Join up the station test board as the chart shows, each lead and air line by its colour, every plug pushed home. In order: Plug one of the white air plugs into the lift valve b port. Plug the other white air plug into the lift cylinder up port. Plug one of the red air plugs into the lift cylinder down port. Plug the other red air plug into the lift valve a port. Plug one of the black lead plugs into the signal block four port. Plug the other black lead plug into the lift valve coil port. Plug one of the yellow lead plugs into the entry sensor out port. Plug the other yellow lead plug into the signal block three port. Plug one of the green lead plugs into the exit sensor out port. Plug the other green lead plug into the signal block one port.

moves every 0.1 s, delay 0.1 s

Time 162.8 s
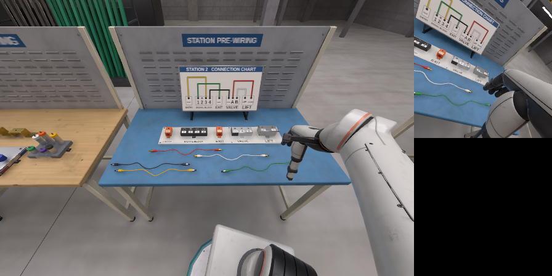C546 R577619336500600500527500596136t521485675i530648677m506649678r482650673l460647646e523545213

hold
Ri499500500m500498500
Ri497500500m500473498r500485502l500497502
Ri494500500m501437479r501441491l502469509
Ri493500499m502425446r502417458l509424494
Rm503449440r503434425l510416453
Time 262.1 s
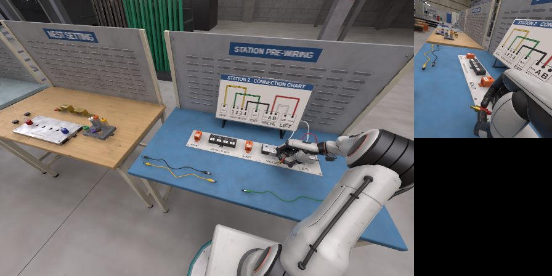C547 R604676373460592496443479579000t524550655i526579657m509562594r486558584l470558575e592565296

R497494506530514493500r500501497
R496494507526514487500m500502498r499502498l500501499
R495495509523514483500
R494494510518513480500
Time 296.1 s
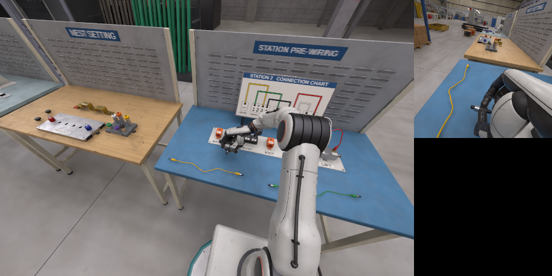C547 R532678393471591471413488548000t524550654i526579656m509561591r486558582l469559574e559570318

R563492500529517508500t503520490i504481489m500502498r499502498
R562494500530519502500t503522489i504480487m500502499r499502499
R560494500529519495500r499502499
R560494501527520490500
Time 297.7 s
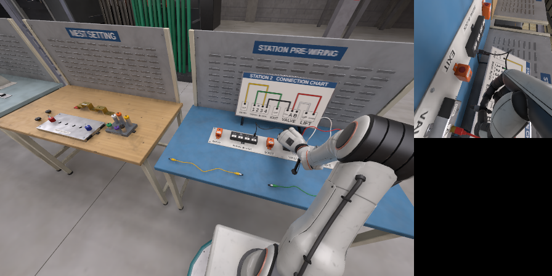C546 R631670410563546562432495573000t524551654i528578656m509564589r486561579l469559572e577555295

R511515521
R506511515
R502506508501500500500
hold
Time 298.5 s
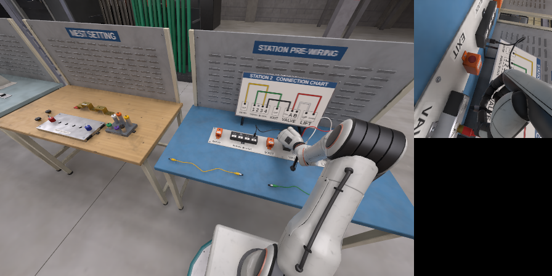C547 R636677418565545561433497574000t524550655i529578657m509564588r486562578l469560571e581563303

Rl501500501
Rm500499501r500500501
hold
R499500497
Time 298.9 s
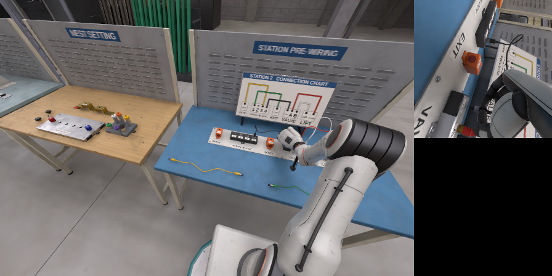C547 R636677418565545561433497574000t523550655i526578658m509564588r486562579l469560571e581564303

R498503494
R498504494
R498504496
R499504498
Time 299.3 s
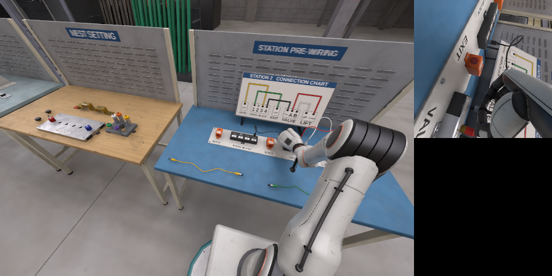C547 R636678416565545561433497574000t523550655i526578658m509564588r486562579l469560572e581564303

R499504499
R500503500
R500501501
R501500502
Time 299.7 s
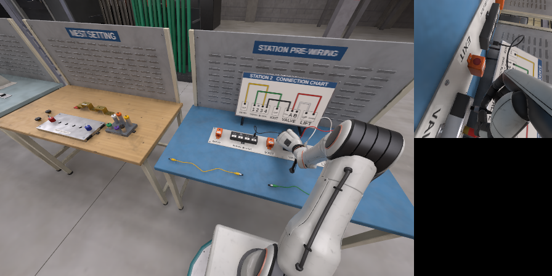C547 R636680416565545561433497574000t523550655i526578658m509564588r486562579l469560572e582565304

R501500503
R500501501t503513494i503487493m500500501l500499501
R499501498t503516492i503485491
R499501497t503518491i503483490
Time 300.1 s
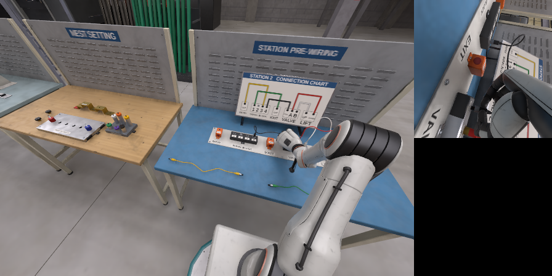C546 R636680417565545561433497574000t523550655i527578658m509564588r486562579l468560572e582565304

Rt503520490i503481488l501500500
Rt504523488i504479487
Rt505525487i505477485
hold
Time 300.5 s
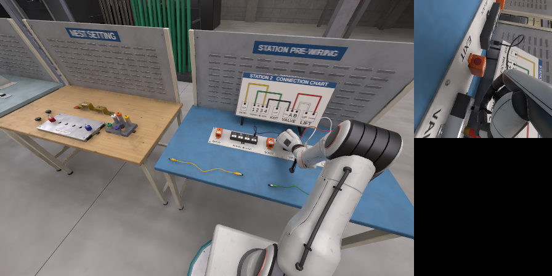C546 R636680417565545561433497574000t523551655i527578658m509564589r486562579l469559572e582565304

hold
R500501498503500502500
R501502497505500504500
R501503497504500504500
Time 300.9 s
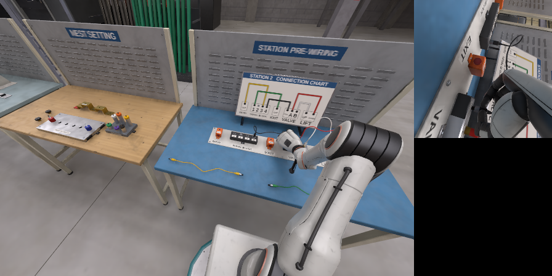C546 R636680417564544562433494574000t523551655i526578658m509564589r486562579l469559572e583566304

R501504498
R500506498
R500507497
R500508497
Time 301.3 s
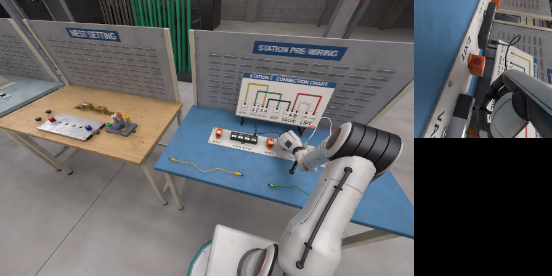C546 R636681417563544564433490573000t523551655i526578658m509564589r486562579l469559572e584567305

R500510497
R500511497
R500511497
R501508497
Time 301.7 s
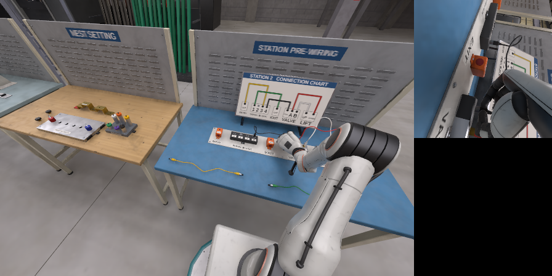C546 R636683416563544564433490573000t522551655i526579658m509564589r486562579l469559572e585568306

hold
hold
R500502499
R500497501
R500497501
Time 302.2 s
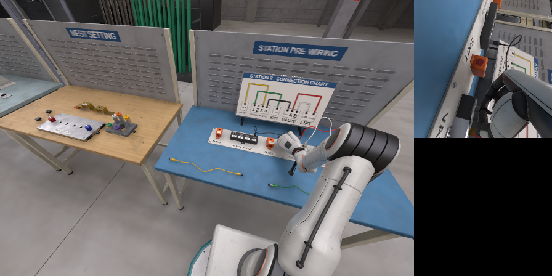C546 R636683416563544564433490574000t522551655i526578658m509564589r486562579l469559572e585568305

hold
R500497500
hold
Rt505524487
Rt504517491i503485490m500499504r499499502l501499502
R500498500t502502496i500501496m500497510r500496508l501498504
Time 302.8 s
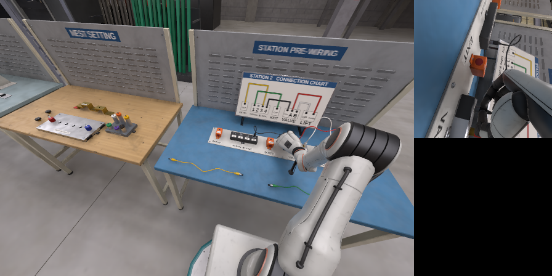C547 R636682416563545563433490574000t522551655i526578658m509564589r486561579l469559572e584568305

Rt502492500i499512499m499500511r500497509l501497510
Rt501490501i498514499m499500510r500498507l501498506
Rt500490501i498512501m500500507
Rt500496500i499504501r500500503l500500503
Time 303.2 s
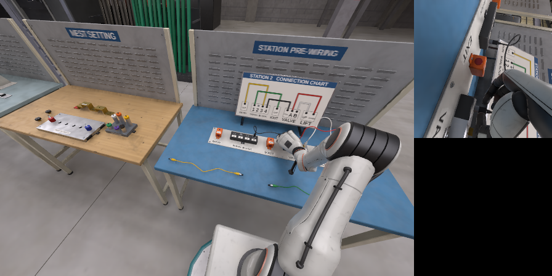C547 R636682417563544563433490574013t524543655i525591656m509562602r486558589l470556581e584568305

Rt500500499m500500502r500500503
R499499498i500499500r500500503
R495496494r500500503l501500502
R490491489r500500503
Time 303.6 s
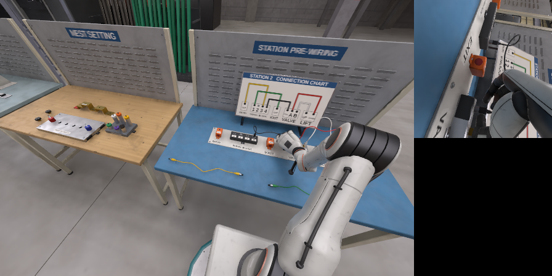C547 R636682416563545563433490574015t524541654i524593657m509562605r486557592l469556584e584568305

R482483482i500499500r500500501
R475476476
R470466471
R465462471499501502500
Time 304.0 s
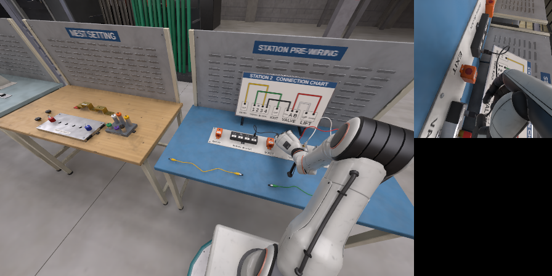C547 R627674408563544564433490574014t524541654i524593657m509562605r486557594l470556585e579559299

R453465479500503507500
R442473489500506512500
R434486501499508516500
R429494508499509519500
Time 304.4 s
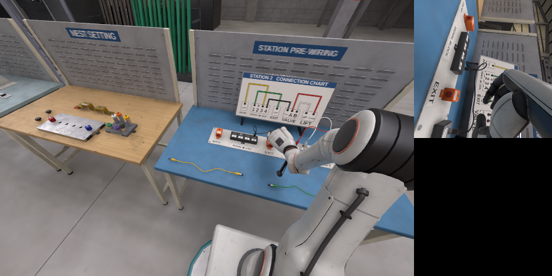C546 R606661401561552560439482577014t524541654i524593657m509562605r486557594l470556585e565546287

R427499510499509521500
R428499508500508522500
R429500505499507522500
R430500503499506521500
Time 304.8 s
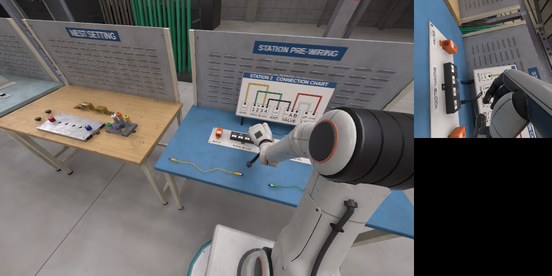C546 R575662404549570552459466585014t524541654i524593657m509562605r486557594l470556585e551542284

R429501501498506521500
R431502499497506521500
R432502497496505521500
R432504495496505521500
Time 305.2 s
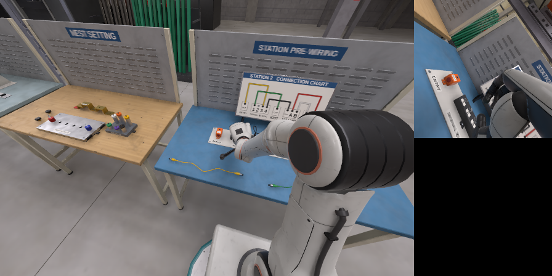C546 R543664404529585544480460590014t524541654i524593657m509562605r486557594l470556585e542541282

R433504494496505520500
R431505492495504521500
R433505490494504520500
R434506489494503520500
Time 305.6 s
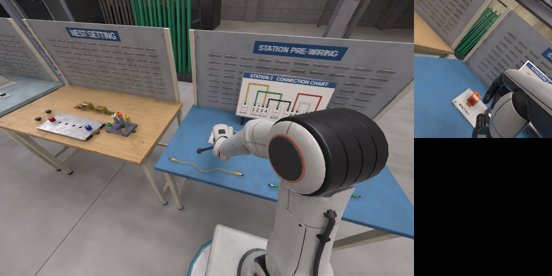C546 R512667401505593536499464593014t524541654i524593657m509562605r486557594l470556585e535541282

R435507487494502519500
R438507485494502518500
R438506484494502517500
R439507483494501516500
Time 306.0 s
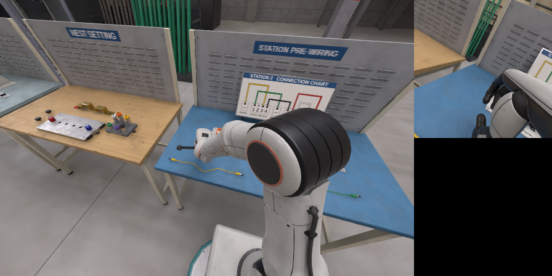C546 R482670395482594528513474596014t524541654i524593657m509562605r486557594l470556585e527543283

R440511484493501516500
R446516485492502515500
R460525489492505513500
R474532492491507511500
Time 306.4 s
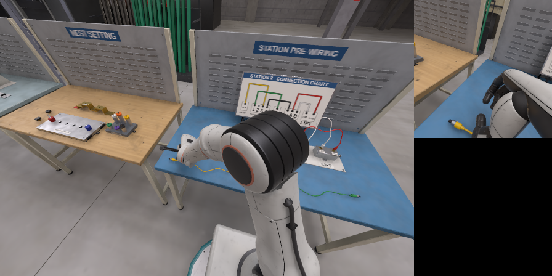C546 R456676388462591519521488597014t524541654i524593657m509562605r486557594l470556585e519546286

R488529497493506507500
R498519500496503504500
R502510499498501502500
hold
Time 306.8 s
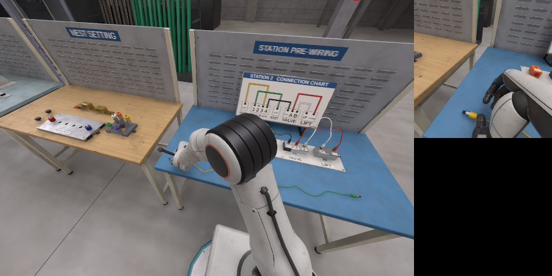C547 R451688387455588514529500596014t524541654i524593657m509562605r486557594l470556585e512552292

hold
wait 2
R502499500
hold
hold
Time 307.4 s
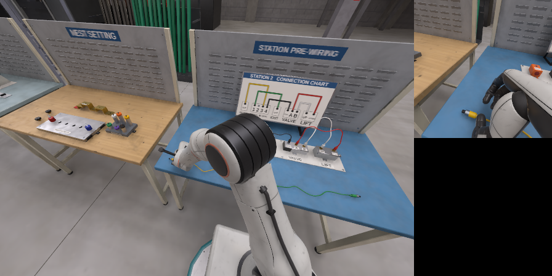C546 R451688387455588514529500596014t524541654i524593657m509562605r486557594l470556585e512553293

hold
R496504501
R490510502
R485516503499499500500
R484519503
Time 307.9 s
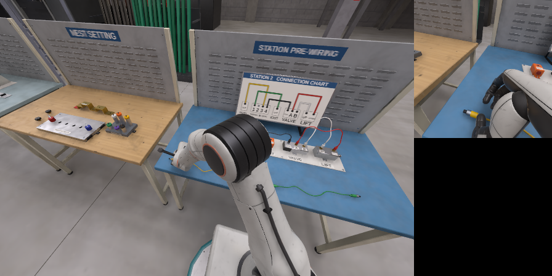C546 R449690388455588514529500596014t524541654i524593657m509562605r486557594l470556585e510555295

R491517501
R498513499
R501506499
hold
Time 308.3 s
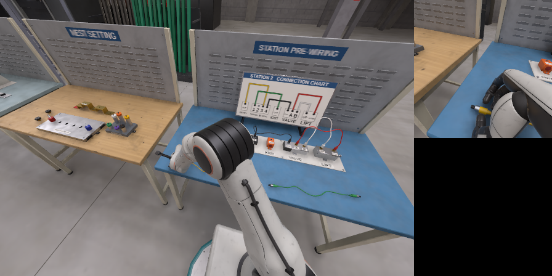C547 R445698389455589512528501596014t524541654i524592657m509562605r486557594l470556585e506560299

hold
Rt500504500i500495500
hold
hold
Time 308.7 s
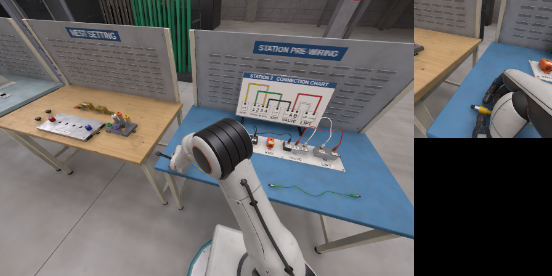C546 R445698389455588513528500596011t524543654i525589656m509562605r486557594l470556585e506560299

Rt500502500i501495500
hold
Rt500502500i501495500
Rt500503500i500495500
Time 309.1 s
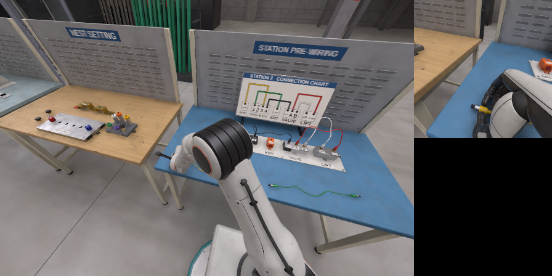C546 R445698389455588513528500596006t525546654i526584656m509562605r486557594l470556585e506560299

hold
Rt499504500i500495500
Rt500502499i501497498l500500499
Rt501510495i502490494m500500497r500500496l500500497
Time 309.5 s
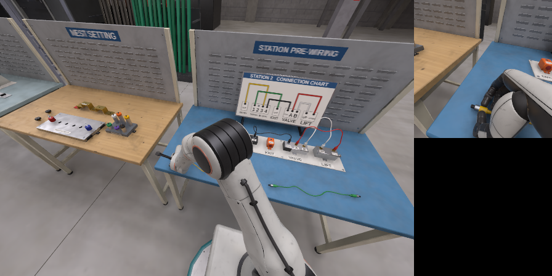C546 R445698389455588513528500596001t525548654i526580657m509562605r486557594l470556585e506560299

Rt502518491i504483489m500499495l501500496
R500496500t502515493i503485492r500500496l501501496
R500489500501500499500t501511496i501489495m500500495r500500496l501501496
R501478499t501509497i500492496m500500495r500500496l501501497
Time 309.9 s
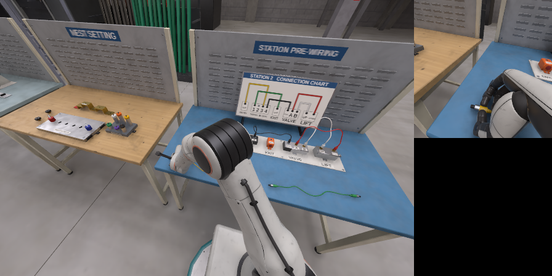C547 R445697389455588513528500596000t525550653i528578655m509561600r486557589l470557580e506560299

R501466499i500492496m500500496r500501496l500501497
R505459502501498497500t501510496i501490495m500500496r500501496l500501497
R513459507503495493500t502512495i502488494m500500496r500501496l500501497
R526465517507491485500t502515493i503486492m500500496r500501496l500501497
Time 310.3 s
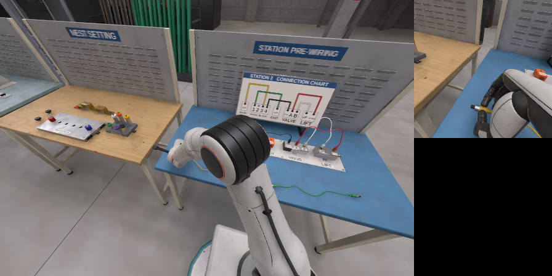C546 R446683390458590514526497597000t525550654i526579656m509561594r486558584l470558576e510554293

R540476528512486476500t502517492i503484491m500501497l500501497
R549486534515483469500t503519491i504482490m500502498r499502498
R551490536515483466500t503521490i504481488m500502498
R551490535513484465500r499502499
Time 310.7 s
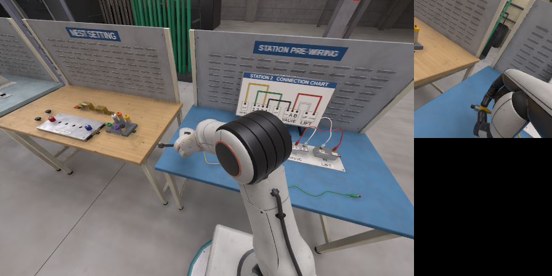C546 R465674403489596525500475597000t525550654i526578656m509563590r486560580l469559573e516550291

R552490535512485464500m500501499
R553490536512485462500
R551493535510486462500
R551494535509487462500
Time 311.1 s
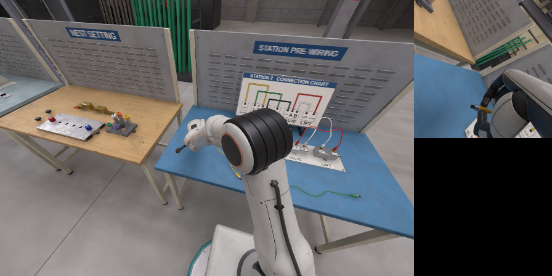C547 R490670419532584543461470587000t525551654i527578656m509564589r485561580l469559572e519552296

R553494535508488461500
R549498534507491466500
R543504535505493472500
R534511533503495482500
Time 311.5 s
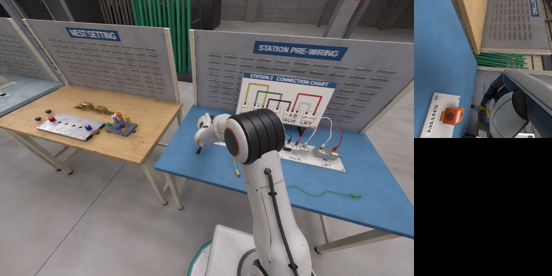C547 R513667436562554558437491577000t525551654i527578656m509564589r485561580l469559572e522558305

R523516529502498492500
R516517523
R510514517501499500500
R506508509
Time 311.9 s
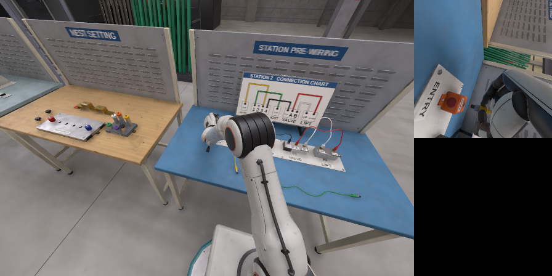C547 R523674448567545560434498575000t525551654i527578656m509564589r485561580l469559572e524567315

R502503503
Rt503519490i503482489r500501499
Rt502514493i502486492m500501499r500501498l500501499
Rt502510495i501490495m500501498r500502497l500501498
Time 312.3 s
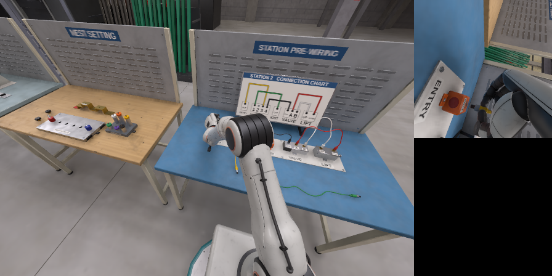C547 R524675450566545561433497575000t525551654i527578656m509564589r486561579l469559572e525570317

Rt501508496i501492496m500500499r500501499l500500499
hold
Rm500499501l501499501
R500498498
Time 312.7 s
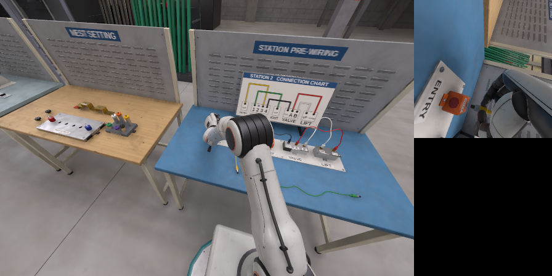C547 R523675450566545561433497574000t525550654i526579656m509564588r486562578l468560571e525570317

Rr500500501
hold
hold
hold
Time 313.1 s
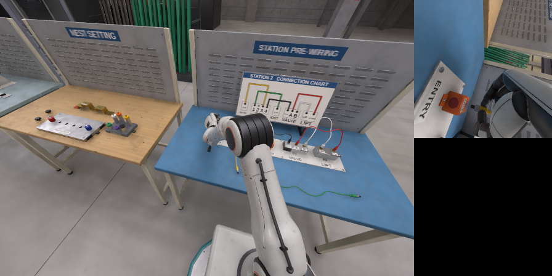C547 R523675450566545561433497574000t525550654i526579656m509564588r486562579l469559572e525570317

hold
hold
hold
hold
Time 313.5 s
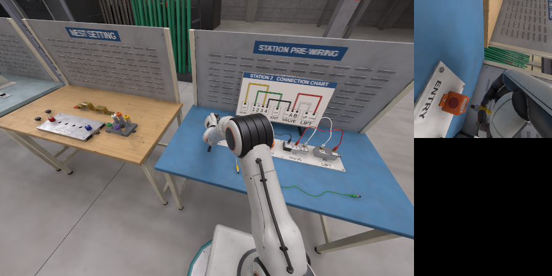C547 R523675450566545561433497574000t525550654i526579656m509564588r486562579l469559572e525570317

hold
hold
R501504499
R501508498
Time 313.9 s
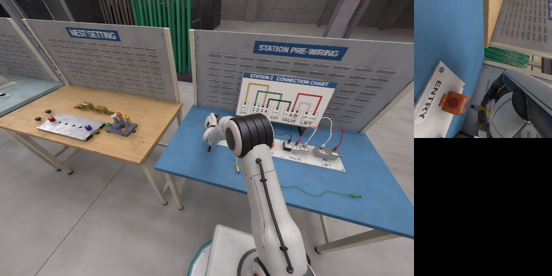C547 R523675450566545561433497574000t525550654i526579656m509564588r486562579l469559572e525570317

R501508498
R501504499
R501502500
R502500501
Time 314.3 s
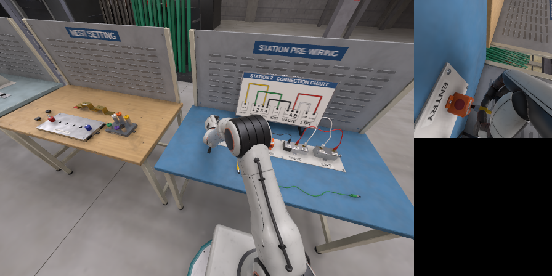C547 R523679450566545561433497575000t525550654i526579656m509564588r486562579l469559572e524572319

R502500502
hold
R500501499t502510496i502491495m500500501
R500501497t503513495i503488494
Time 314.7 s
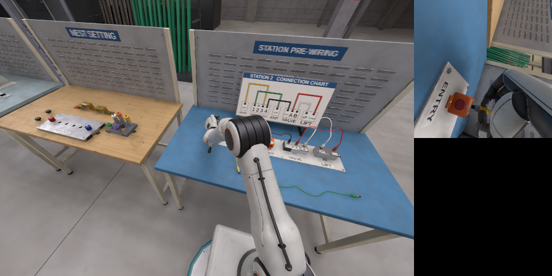C547 R524679451566545561433497575000t524550653i526579656m509564588r486562579l469559572e524572319

R500501497t503515494i503486492
Rt503517492i502484490
Rt503519491i502482489
Rt504521490i504481488
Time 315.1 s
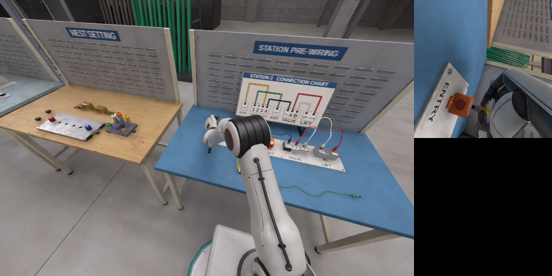C547 R524679450566545561433497574000t524550654i526578656m509564589r486562579l469559572e524572319

hold
hold
hold
hold
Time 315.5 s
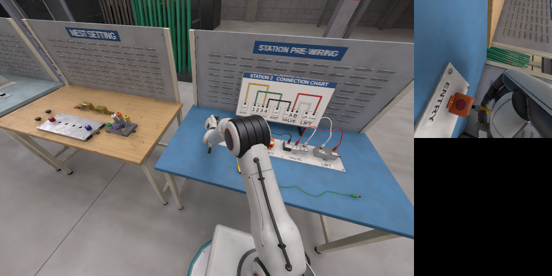C547 R524679450566545561433497574000t524551654i526578656m509564589r486562579l469559572e524572319

hold
hold
hold
hold
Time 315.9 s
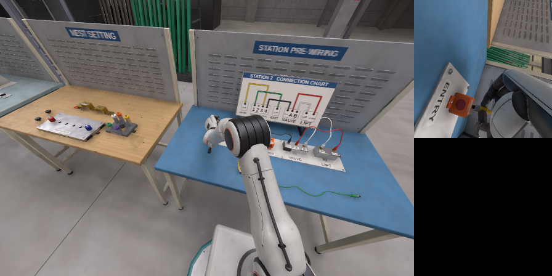C547 R524679450566545561433497574000t524551654i526578656m509564589r486562579l469559572e524572319

R501502498502500501500
R501504497503500501500
R501506496502500501500
R501508497
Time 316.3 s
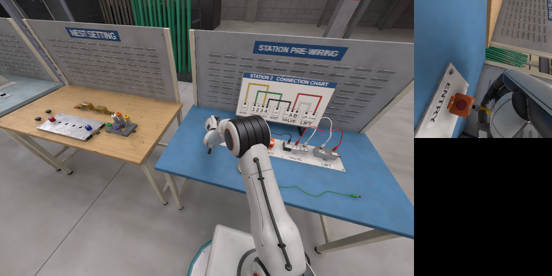C547 R524680450565544562433494574000t524551654i526578656m509564589r486562579l469559572e524573320

R502509497
R502510496
R502512496
R502513496
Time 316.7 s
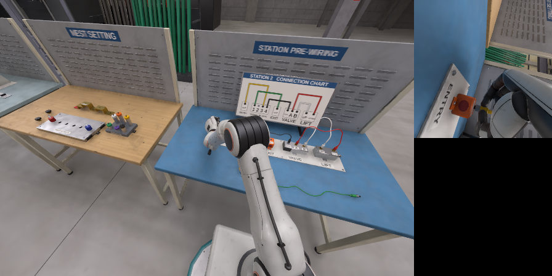C546 R524681450565543562433493574000t523551654i526579656m509564589r486562579l469559572e524573320

R502511497
hold
hold
hold
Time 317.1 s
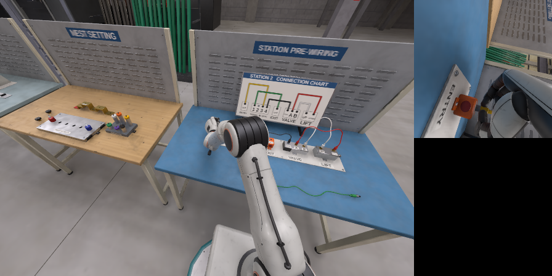C546 R524682450565544562433493574000t523551654i526579656m509564589r486562579l469559572e524574321

hold
hold
hold
Rt506520490
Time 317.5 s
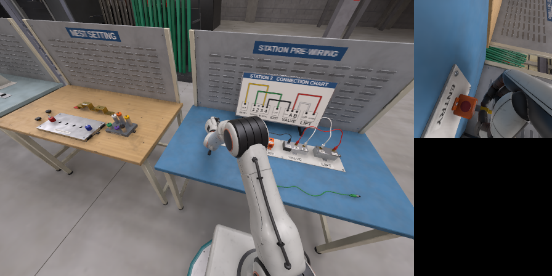C546 R524682450565544562433493574000t523551654i526579656m509564589r486562579l469559572e524574321

hold
hold
R502504498
R501498499
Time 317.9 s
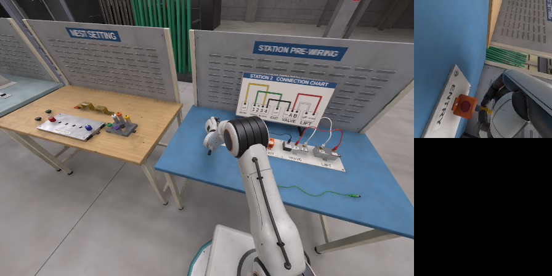C546 R524682450565544562433493574000t523551654i526579656m509564589r486562579l469559572e524574321

R500497500
hold
R500498499
hold
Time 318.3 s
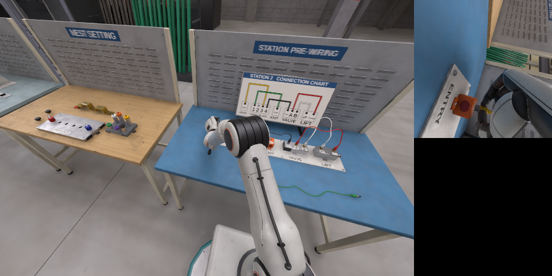C547 R524681450565544562433494574000t525551654i526578656m509564589r486562579l469559572e524573320

hold
hold
hold
hold
